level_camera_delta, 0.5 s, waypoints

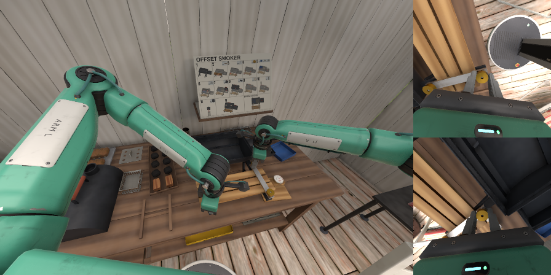R 219 514 403, -1 100 0, 30 0 95, 26. L 18 514 213, 0 100 0, -23 0 -97, 28. Base. Head 6 41. Camera 678, 0 66 75, 100 0 0

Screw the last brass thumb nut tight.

R502500501502451500515 L500500500500451500515 B501500500 E500500
